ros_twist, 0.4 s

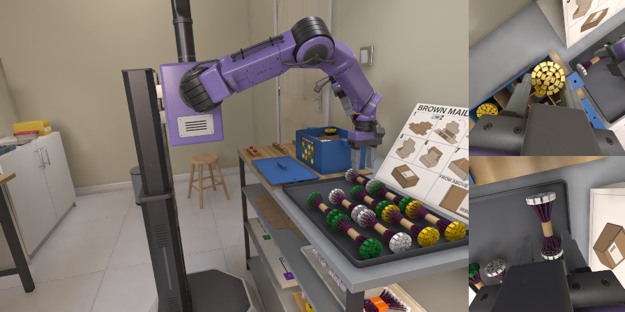R 582 -234 83, 0 0 -100, 100 -1 0, 44. L 652 -57 239, 26 -27 -93, -72 -69 0, 47. Base. Camera -6 -997 407, 18 94 -29, 97 -21 -7

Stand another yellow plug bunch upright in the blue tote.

right_twist: {linear: {x: 0.001, y: 0.000, z: -0.048}, angular: {x: 0.00, y: 0.00, z: 0.00}}
right_gripper: {position: 0.044}
left_twist: {linear: {x: 0.000, y: 0.001, z: -0.118}, angular: {x: 0.00, y: 0.00, z: 0.00}}
left_gripper: {position: 0.036}
cmd_vel: {linear: {x: 0.000, y: 0.000}, angular: {z: 0.000}}
